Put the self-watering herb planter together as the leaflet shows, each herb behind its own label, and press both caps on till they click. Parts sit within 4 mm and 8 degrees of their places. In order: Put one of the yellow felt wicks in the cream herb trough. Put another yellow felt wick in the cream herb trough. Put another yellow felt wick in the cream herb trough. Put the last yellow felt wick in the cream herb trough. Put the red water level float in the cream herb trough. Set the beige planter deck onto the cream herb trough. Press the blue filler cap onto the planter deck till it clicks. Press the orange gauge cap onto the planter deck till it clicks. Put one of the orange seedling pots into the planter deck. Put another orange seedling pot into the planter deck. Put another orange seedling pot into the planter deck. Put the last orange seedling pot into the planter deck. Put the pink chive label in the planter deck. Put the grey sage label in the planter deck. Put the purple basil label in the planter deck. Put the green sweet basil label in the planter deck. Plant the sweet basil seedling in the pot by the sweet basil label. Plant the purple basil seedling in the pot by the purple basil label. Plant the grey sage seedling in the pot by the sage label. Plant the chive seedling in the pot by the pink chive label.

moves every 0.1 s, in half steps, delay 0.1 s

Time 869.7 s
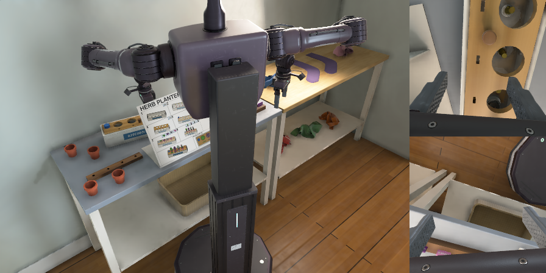C536 R586700586500600500453500412110e634601538 L419717591500600500460500591074e391613532

L412504400
L428510393
L447516384
L472516376
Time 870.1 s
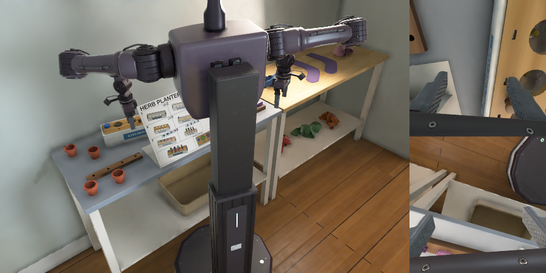C536 R586700586500600500452500412110e634601538 L401718570500600500460500592074e380611509

L492516370
L502516369
L504516369
L502514371
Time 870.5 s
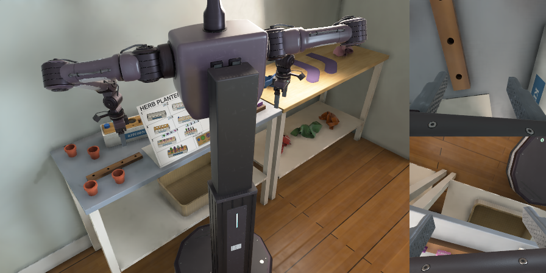C536 R586700586500600500453500412110e634601538 L397722542500600500460500592074e378610484

L502514373
L503514385e531476409
L503514402e530480425
L503514430
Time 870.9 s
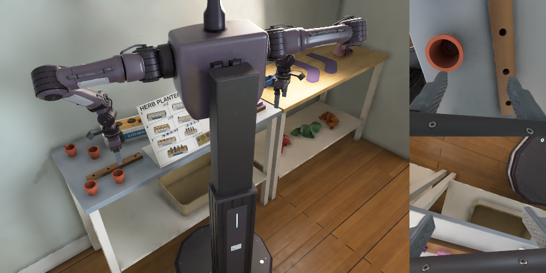C536 R586700586500600500453500412110e634601539 L397725514500600500460500592074e383604461

L502514454
L500510478
hold
hold
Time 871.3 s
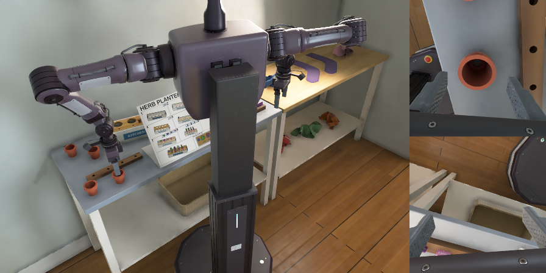C536 R586700586500600500453500412110e633601539 L397728504500600500460500592074e386602455

hold
L502498496
hold
L502510498
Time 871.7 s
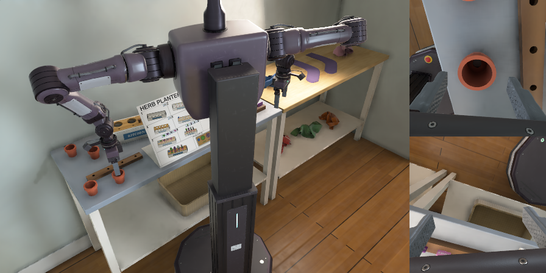C536 R586700586500600500452500412110e633601539 L397728503500600500460500592074e386602455

L502530498
L502536500
L502528500e484508531
L502518498e488504523
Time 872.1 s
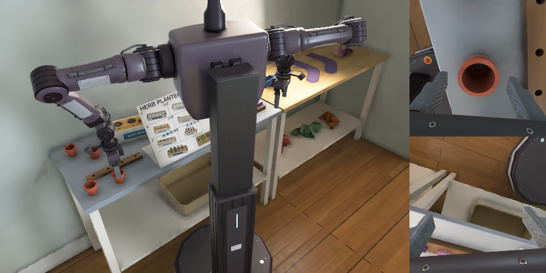C536 R586700586500600500452500412110e634601539 L398733503500600499460501592074e384604459

L502514498e493504515
L502508498e495504508
Le498502504
L500500500
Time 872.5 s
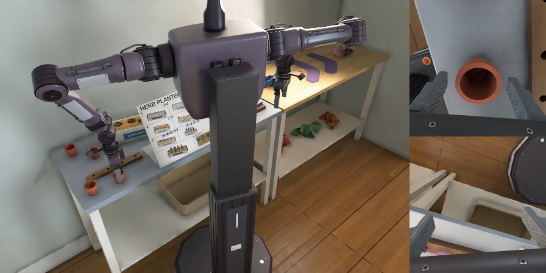C536 R586700586500600500452500412110e633601539 L398737503500600500460500591074e382605463

hold
hold
hold
L502500498
L504500498
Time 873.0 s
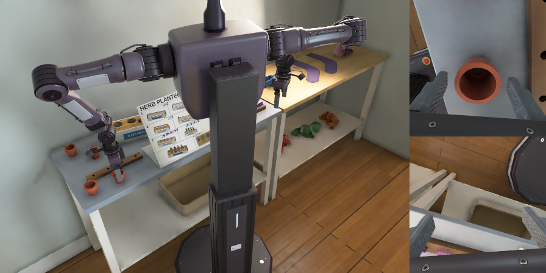C536 R586700586500600500452500412110e633601539 L398737503500600500460500591074e382605463

hold
hold
hold
L500500498502500500473
hold
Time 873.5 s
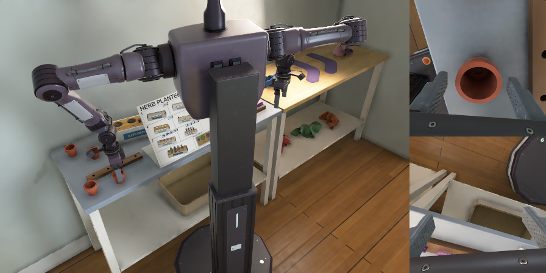C536 R586700586500600500452500412110e633601539 L398737503500600500460500591074e382605463

hold
hold
hold
hold
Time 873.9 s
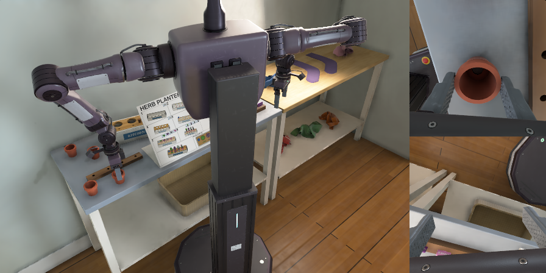C536 R586700586500600500452500412110e633601539 L398737503500600500460500591055e382605463

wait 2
L502478502
L501458508
L499454534
L499456566
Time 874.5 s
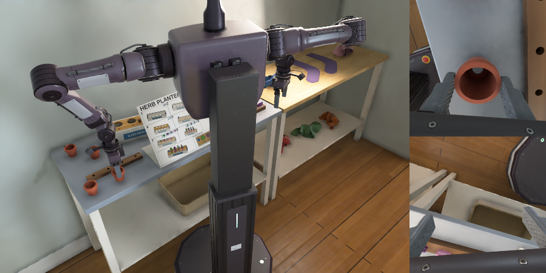C536 R586700586500600500453500412110e633601539 L398732504500600501460499592055e384603460

L499460598
L497466617
L493466623
L493466621
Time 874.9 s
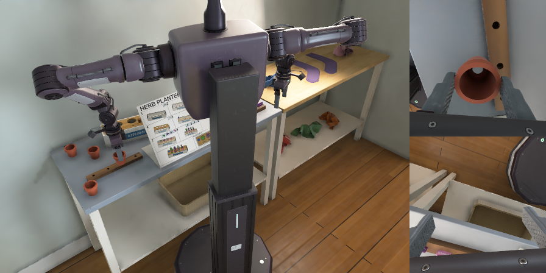C536 R586700586500600500452500412110e633601539 L398724524500600501460500592055e380606469

L493466619
L491466619
L493464621
L501464618
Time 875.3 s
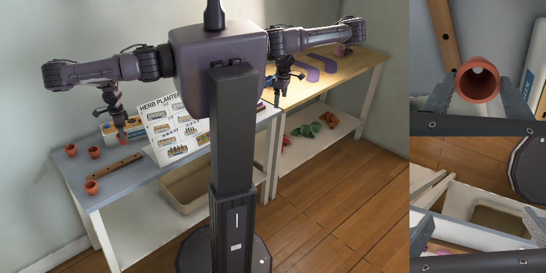C536 R586700586500600500452500412110e634601539 L396716551500600500460500591055e378611489

L525464612e516502607
L550466607e524498608
L568476599
L579486594
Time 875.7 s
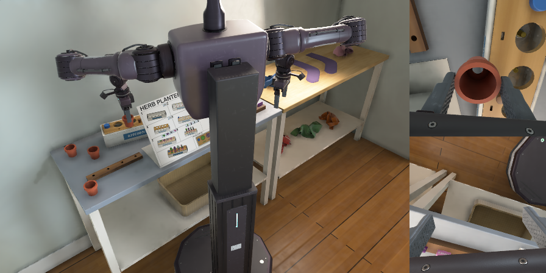C536 R586700586500600500452500412110e634601538 L401709577500600500460500591055e381612512

L585498590
L583506588
L572514579
L559518566
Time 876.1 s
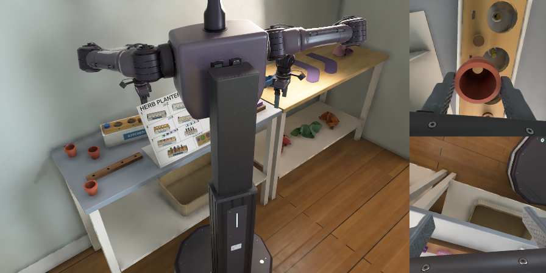C536 R586700586500600500452500412110e634601538 L419708598500600500460500591055e393614534

L542520545
L524518526
L509512511
hold
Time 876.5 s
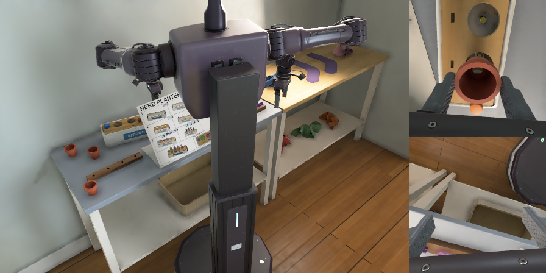C536 R586700587500600500452500412110e634601538 L430713609500600500460500591055e403618545

hold
hold
hold
hold
hold
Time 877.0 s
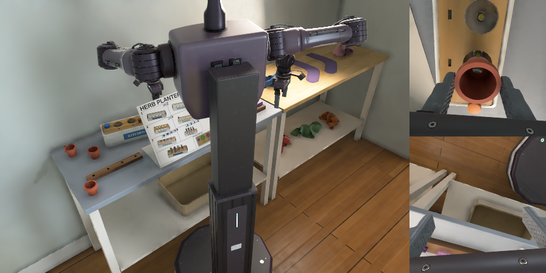C536 R586700586500600500452500412110e634601538 L430713610500600500460500591055e404618545

L498498496500498500500
hold
L498498496500500500500
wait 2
L500508498
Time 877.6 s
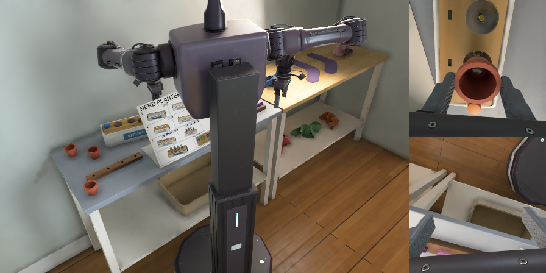C536 R586700586500600500452500412110e634601538 L430713610500600500459500591055e404618545

L500520496e508502505
L498530496
L498532498
L500536496
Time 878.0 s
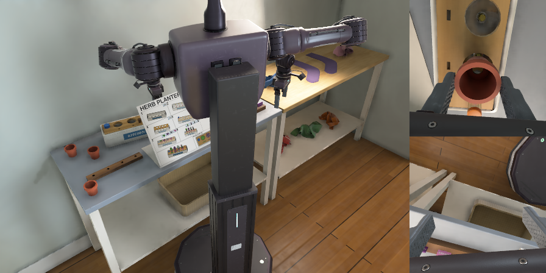C536 R586700586500600500452500412110e634601538 L430717610500600500459500591055e405619546

L500534498
L500526498
L500518496
L498508496
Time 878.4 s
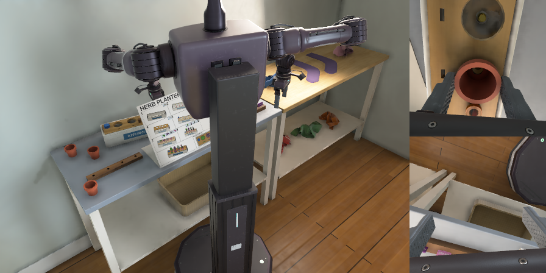C536 R586700586500600500453500412110e634601538 L430725610500600500459500591055e407623547

hold
hold
L500498498500500500519
hold
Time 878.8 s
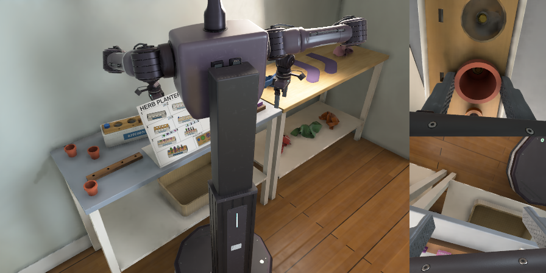C536 R586700586500600500452500412110e634601538 L430726610500600500459500591055e408623547

hold
hold
hold
hold
